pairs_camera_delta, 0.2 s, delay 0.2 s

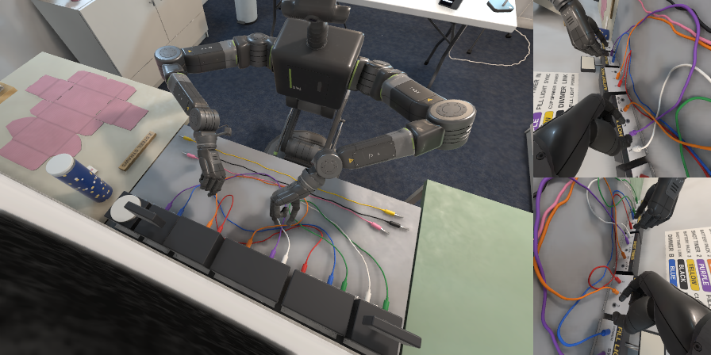R -195 40 784, -45 78 43, 70 61 -37, 11, tips 15 29 124, 15 66 125, 7 44 74, -10 41 65, -21 39 60. L 49 132 725, -6 94 33, 99 9 -9, 12, tips 15 -28 125, 15 -66 125, 7 -44 74, -10 -40 66, -21 -39 60. Base. Camera 789, -3 -49 -87

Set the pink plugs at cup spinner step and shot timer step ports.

R: position x=-18 y=-38 z=+22 rotation rx=+0.7 ry=+8.3 rz=+15.0 grip=-1 thumb thumb_x=+0 thumb_y=+0 thumb_z=+0 index index_x=+0 index_y=+0 index_z=+0 middle middle_x=+0 middle_y=+0 middle_z=+0 ring ring_x=+0 ring_y=+0 ring_z=+0 little little_x=+0 little_y=+0 little_z=+0 | L: position x=+70 y=-9 z=+0 rotation rx=-0.6 ry=-7.3 rz=-12.9 grip=-1 thumb thumb_x=+0 thumb_y=+0 thumb_z=+0 index index_x=-1 index_y=+0 index_z=+0 middle middle_x=+0 middle_y=+0 middle_z=+0 ring ring_x=+0 ring_y=+0 ring_z=+0 little little_x=+0 little_y=+0 little_z=+0
